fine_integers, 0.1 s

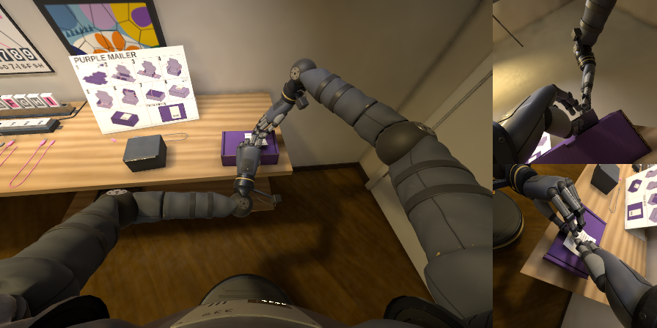R 637 -132 889, -1 -36 -93, 6 93 -36, 30, tips 55 104 74, 27 143 96, 4 154 101, -18 145 98, -40 123 85. L 577 -37 895, 94 -17 -31, -31 5 -95, 15, tips 15 -32 125, 24 -62 125, 6 -61 125, -10 -40 66, -21 -39 59. Base. Head 0 52. Camera 123 0 1360, 62 0 -79, 0 -100 0
63713,-13242,88898,-894,-30870,5751,2960,5550,10397,7418,2707,14311,9635,388,15403,10062,-1767,14455,9773,-3958,12302,8534,57657,-3721,89519,-13281,15898,-11533,1461,1521,-3193,12457,2363,-6176,12524,593,-6133,12533,-956,-4007,6582,-2108,-3916,5925,0,0,0,12,9080

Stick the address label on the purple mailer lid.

63753,-13424,88084,-973,-30577,6519,2839,5548,10393,7425,2710,14312,9632,88,15103,10162,-1764,14457,9770,-3948,12247,8472,57810,-3702,89398,-13300,15917,-11524,1470,1505,-3202,12458,2363,-6183,12523,591,-6152,12541,-958,-4012,6582,-2086,-3909,5929,2,0,1,-10,9076
